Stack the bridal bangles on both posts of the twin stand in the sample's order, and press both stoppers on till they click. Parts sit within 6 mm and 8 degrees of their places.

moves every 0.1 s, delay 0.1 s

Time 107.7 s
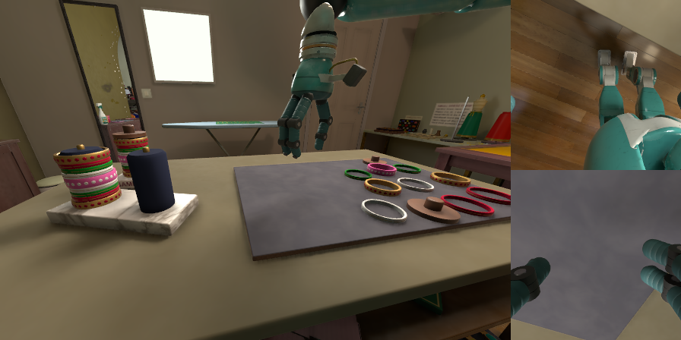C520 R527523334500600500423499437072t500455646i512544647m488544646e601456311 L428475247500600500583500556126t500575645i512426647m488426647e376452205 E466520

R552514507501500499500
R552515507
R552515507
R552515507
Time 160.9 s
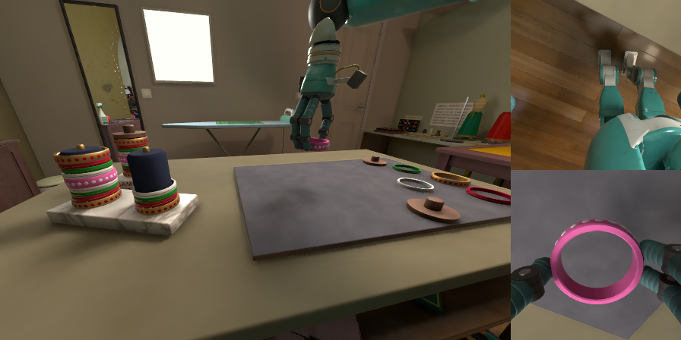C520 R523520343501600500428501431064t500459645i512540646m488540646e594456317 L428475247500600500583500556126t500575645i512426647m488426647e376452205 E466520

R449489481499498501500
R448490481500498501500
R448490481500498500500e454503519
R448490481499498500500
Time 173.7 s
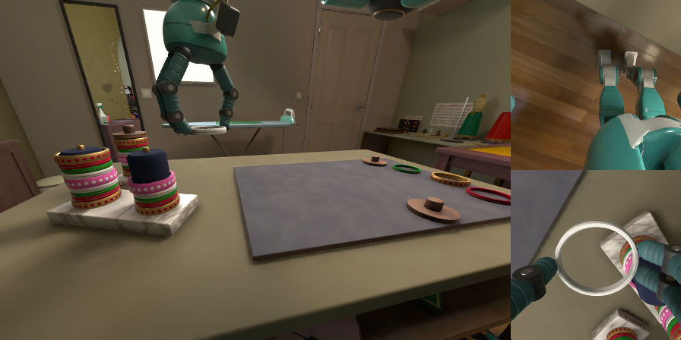C520 R469509319501600500435501424062t500460646i512540646m488539647e540459330 L428475247500600500583500556126t500575645i512426647m488426647e376452205 E466520

R455505492500500501500e457502492
R468509494
R481506497500500501500
R493505499
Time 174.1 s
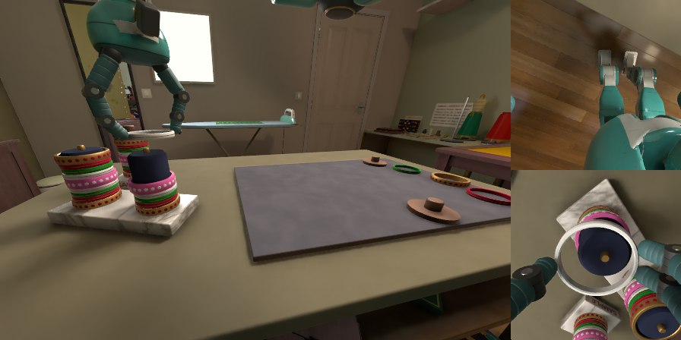C520 R452512316500600500435501424062t500460646i512540646m488539647e526460327 L428475247500600500583500556126t500575645i512426647m488426647e377452205 E466520

hold
hold
R501505500
R501510501
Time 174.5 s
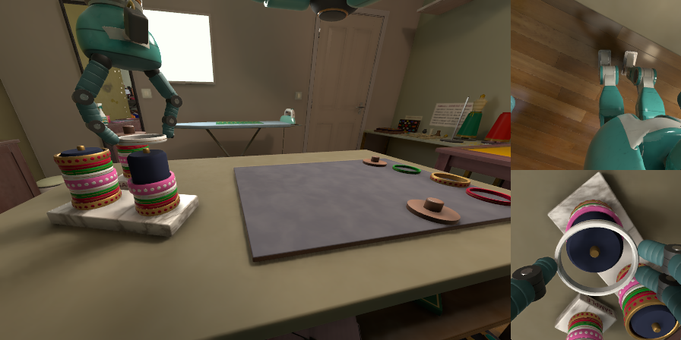C520 R451513316500600500435500424062t500460646i512540646m488539647e526461327 L428476247500600500583500556126t500575645i512426647m488426647e376452205 E466520

R501513502
R501514501
R500518500
R500523500
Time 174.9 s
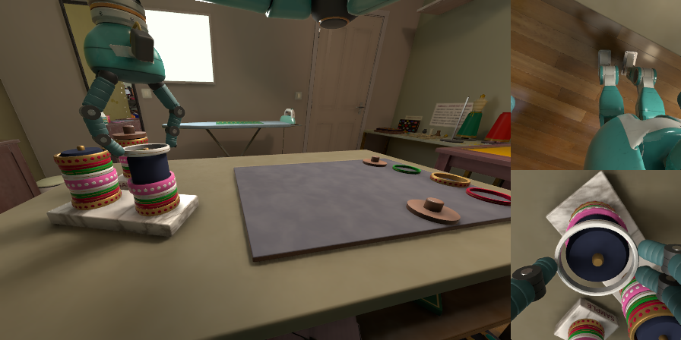C520 R451519317500600500435500424062t500460646i512540646m488539647e526464327 L428476247500600500583500556126t500575645i512426647m488426647e376452205 E466520

R500524500
R500520500
R500511500
R500503500
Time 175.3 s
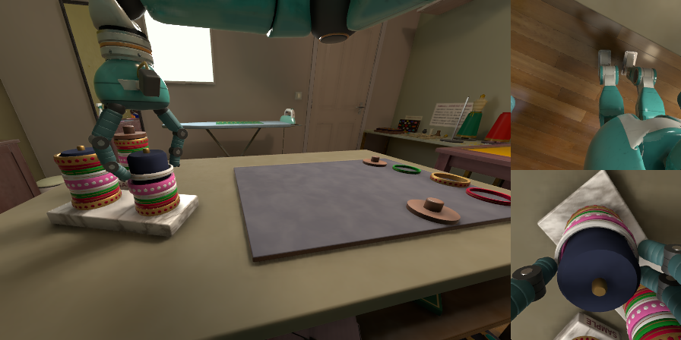C520 R452528317500600500435500424062t500460646i512540646m488539647e526468328 L428476247500600500583500556126t500575645i512426647m488426647e376452205 E466520

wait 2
Rt500501500
Rm500499500
Rt500499500i500501500m500501500
Rt500498500i500502500m500502500
Rt500497500i500504500m500504500
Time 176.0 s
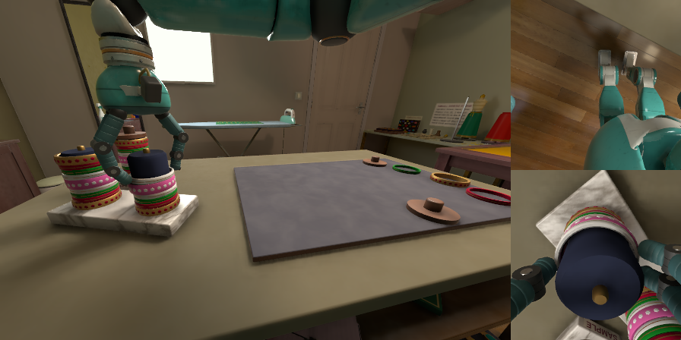C520 R452528317500600500435500424064t500460646i512541646m488540647e526468328 L428476247500600500583500556126t500575645i512426647m488426647e376452205 E466520

Rt500497500i500503500m500503500
Rt500497500i500501500m500502500
hold
hold
R500499500
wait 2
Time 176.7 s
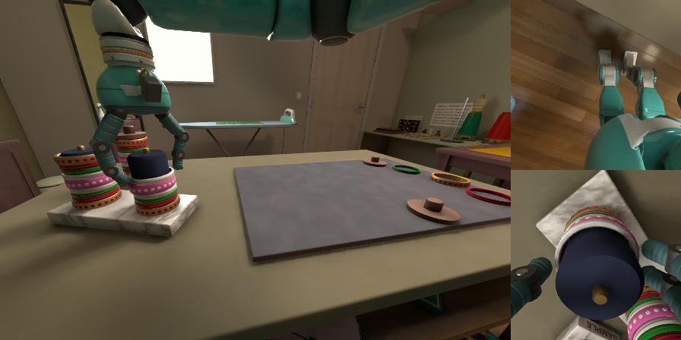C520 R452528317500600500435500424070t500456646i512543646m488543647e527468328 L428476247500600500583500556126t500575645i512426647m488426647e376452205 E466520

R500497500
R500489500
R500478500
R501463500
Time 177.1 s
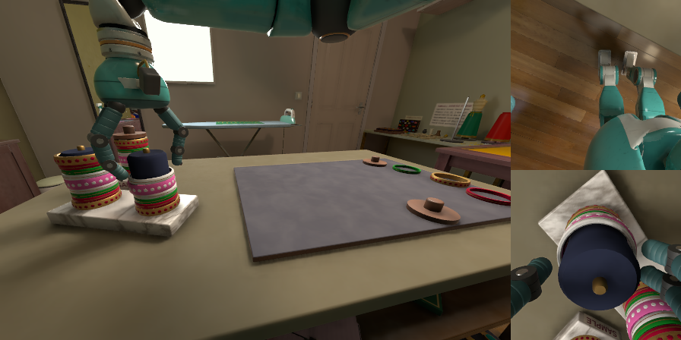C520 R452523317500600500435500424070t500456646i512543646m488543647e527466328 L428476247500600500583500556126t500575645i512426647m488426647e376452205 E466520

R504453501
R512449504
R521452507
R532461511
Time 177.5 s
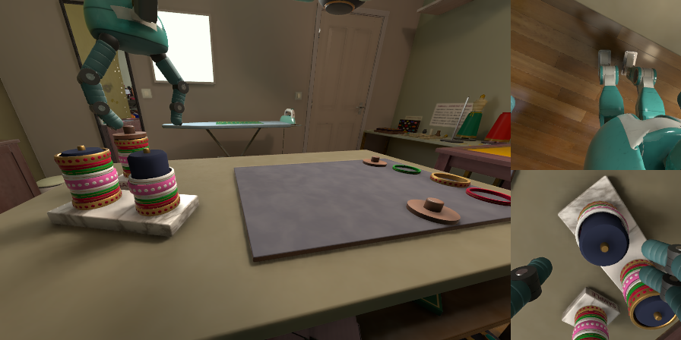C520 R456502318500600500435500424070t500456646i512543646m488543647e531455328 L428476247500600500583500556126t500575645i512426647m488426647e376452205 E466520

R542472514
R549484516
R552493517
R552501518
